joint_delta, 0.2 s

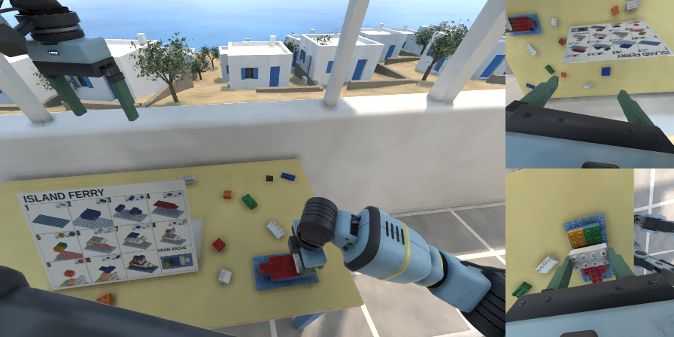R joints 75 26 -76 108 57 -96 -32, 407 -81 90, 1 1 -100, -96 -29 -1, 62. L joints 133 59 -82 95 104 -115 40, 463 367 470, 1 0 -100, 0 100 0, 110. Torso joints 448. Base. Head 10 44. Camera 171 15 646, 71 13 -69, 18 -98 0

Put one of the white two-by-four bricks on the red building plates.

R498496497494496503499490
